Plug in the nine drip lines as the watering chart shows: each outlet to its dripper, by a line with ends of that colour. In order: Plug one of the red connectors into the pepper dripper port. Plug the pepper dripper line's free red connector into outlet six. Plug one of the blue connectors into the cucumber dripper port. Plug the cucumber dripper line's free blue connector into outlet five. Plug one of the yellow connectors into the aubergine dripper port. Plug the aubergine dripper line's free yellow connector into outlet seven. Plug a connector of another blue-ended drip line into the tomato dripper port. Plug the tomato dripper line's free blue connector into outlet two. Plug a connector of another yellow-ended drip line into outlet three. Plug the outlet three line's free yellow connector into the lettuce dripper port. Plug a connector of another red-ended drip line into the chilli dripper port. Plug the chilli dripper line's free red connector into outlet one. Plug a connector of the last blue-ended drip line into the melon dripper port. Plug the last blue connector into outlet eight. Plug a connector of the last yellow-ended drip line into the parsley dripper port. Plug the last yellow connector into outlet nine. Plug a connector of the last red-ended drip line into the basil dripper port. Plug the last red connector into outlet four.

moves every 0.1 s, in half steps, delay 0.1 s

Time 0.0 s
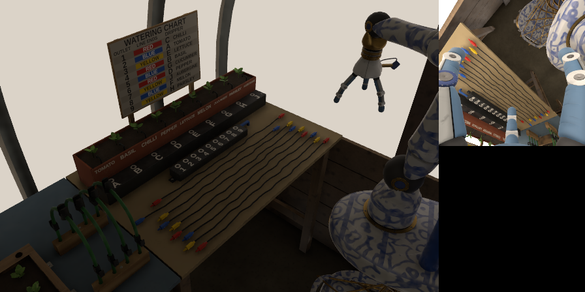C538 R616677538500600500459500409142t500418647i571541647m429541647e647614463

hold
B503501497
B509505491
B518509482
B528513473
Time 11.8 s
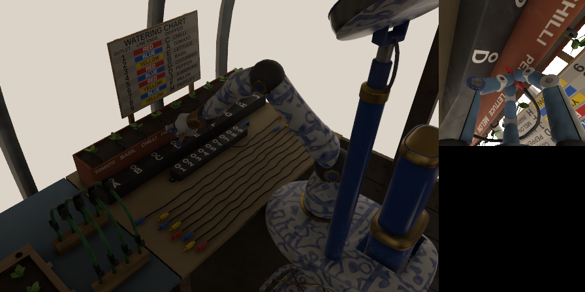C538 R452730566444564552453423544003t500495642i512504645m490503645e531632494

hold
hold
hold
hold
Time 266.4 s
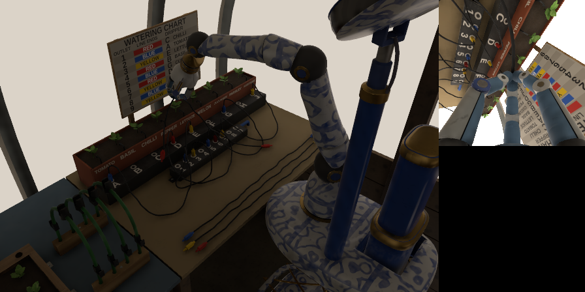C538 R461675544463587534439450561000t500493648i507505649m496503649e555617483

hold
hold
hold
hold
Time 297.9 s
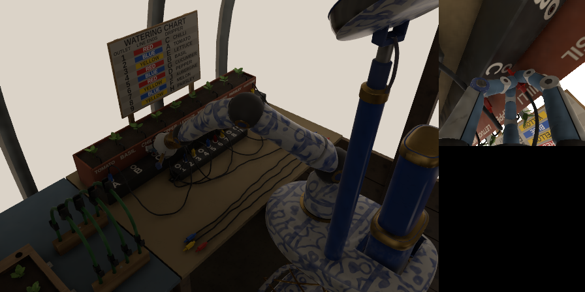C538 R436738548449568553445427541002t500501640i510507645m488504646e516645473

hold
hold
hold
R498498499497500494500
R498498499494500490500
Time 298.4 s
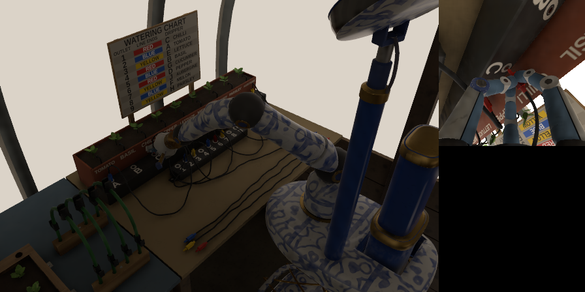C538 R436738547449568553445427541002t500501640i510507645m488504646e517645473

R500500500495500493500
R502502501
R500504500
R500504500
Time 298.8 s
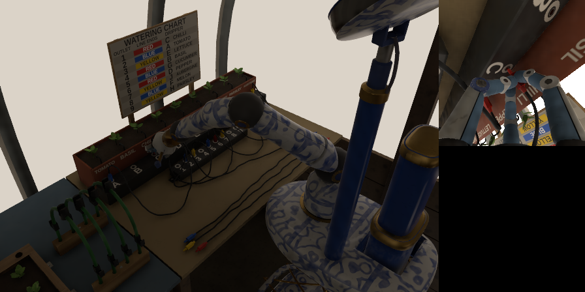C538 R436738547452572550442431543002t500501641i510507645m488504646e516645473

R500504500
R502504501
hold
R500502500
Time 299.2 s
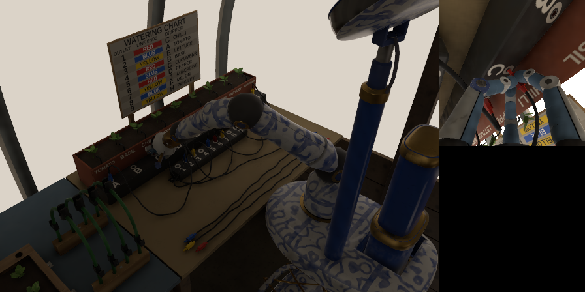C538 R436739547452572551442431543002t500501640i510507645m488504646e516645473

hold
hold
R500504500
R500506500
R500510500
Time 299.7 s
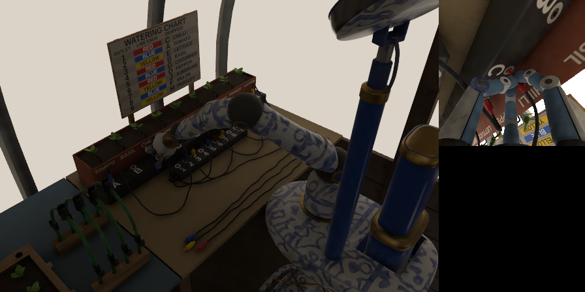C538 R436739547452572551442431543002t500501640i510507645m488504646e516645473

R501512498
R501514498
R501514498
hold
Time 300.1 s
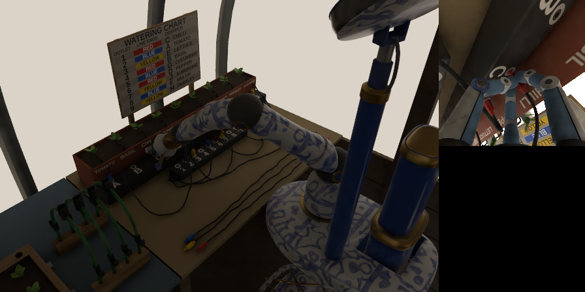C538 R437740547452571551442431543002t500502640i510507645m488504646e516646473

hold
hold
R500502500t500504498
R500498500498500499500t500499501i487491492m515494491
R500492500495500497500t500488504i497497498m505500497
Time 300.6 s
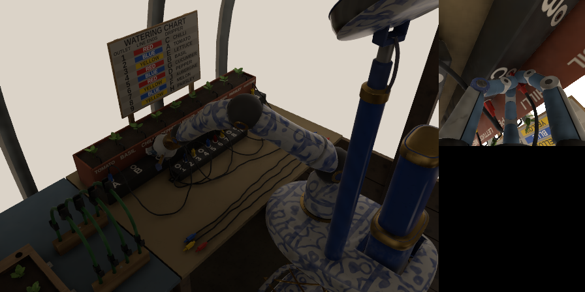C538 R437740547452571551442431543002t500502640i510507645m488504646e515646473

R500484500490502494500t500481506i504501501m497505500
R499470502483504493500t500483505i505503501m496506501e509488512
R498458503480504491500i506505502m496507502
R494472506478504490500i504503501m497505501
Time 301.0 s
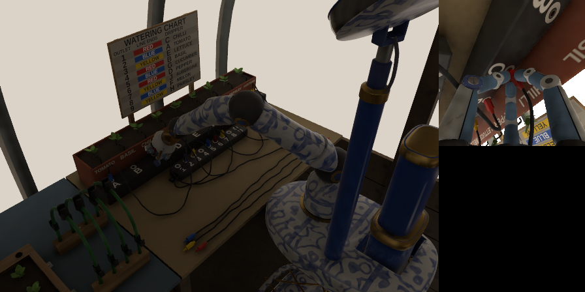C538 R437737547456577546440436549013t500486646i513507646m486506646e517644475

R494490510482504492500i501501501m498503501
R496498507489502496500
R499498502497500498500i499500499
Ri499500499
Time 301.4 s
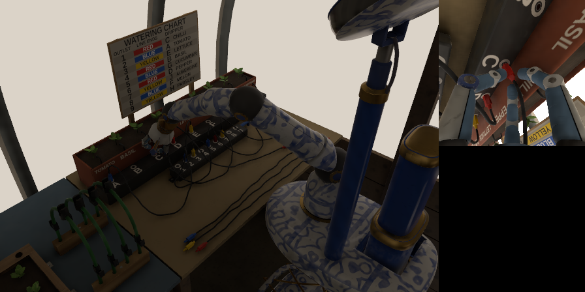C538 R435734548461585536438447558022t500482646i516509647m483511647e517644480

Rm500499500
Ri495497500m504496500
R500500500i490494495m510493495
Ri490494495m510494495
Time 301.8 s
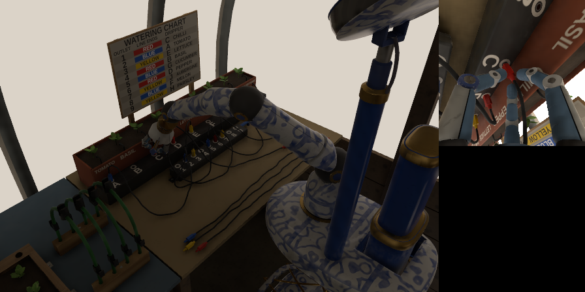C538 R436734548461585536438447558018t500482646i513508646m485509647e517644480

Ri490494494m510494494
Ri490495494m510495494
hold
hold
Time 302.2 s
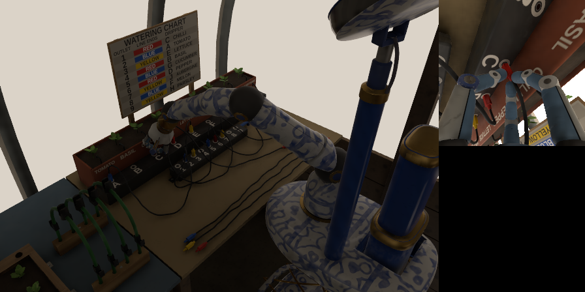C538 R435734548461585536438447558009t500482646i508503643m490504644e517644480

Rm510497495
hold
Ri491497495
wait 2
R497512501
R496526500
R497532498
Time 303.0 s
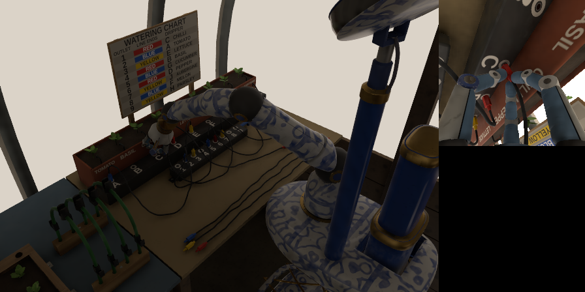C538 R435734548461584537438447558009t500482646i508503642m490504643e516645480

R498538499
R501536498i494497497
R500534500m507496497
hold
